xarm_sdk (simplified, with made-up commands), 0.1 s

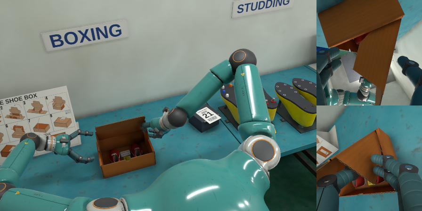R 510 -44 154, 65 29 -70, -29 -76 -58, 11, tips 0 -15 145, 12 11 146, -12 14 146. L 554 208 141, -4 -88 -47, 88 -25 40, 98, tips 0 58 146, 12 -57 146, -12 -57 147. Base. Camera -338 235 949, 75 -30 -59, -41 -91 -6
right.set_servo_cartesian([509.8, -43.6, 154.1, -140.3, -24.5, -39.8])
right.set_gripper_position(73)
right.move_thumb(0.0, -15.4, 145.4)
right.move_index(11.5, 11.1, 146.2)
right.move_middle(-11.5, 14.0, 146.5)
left.set_servo_cartesian([554.2, 207.6, 140.7, 139.2, 51.8, 39.9])
left.set_gripper_position(661)
left.move_thumb(0.0, 58.2, 145.7)
left.move_index(11.5, -57.2, 146.4)
left.move_middle(-11.5, -56.9, 146.5)
base.move(0.0, 0.0, 0.0)

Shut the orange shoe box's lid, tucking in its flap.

right.set_servo_cartesian([510.1, -43.6, 153.8, -140.2, -24.4, -39.8])
right.set_gripper_position(48)
right.move_thumb(0.0, -13.3, 144.8)
right.move_index(11.5, 11.5, 145.7)
right.move_middle(-11.5, 11.1, 145.5)
left.set_servo_cartesian([552.0, 187.5, 140.7, 138.9, 51.4, 39.4])
left.set_gripper_position(660)
left.move_thumb(0.0, 57.7, 145.7)
left.move_index(11.5, -56.4, 147.0)
left.move_middle(-11.5, -57.5, 147.0)
base.move(0.1, -0.2, 0.0)
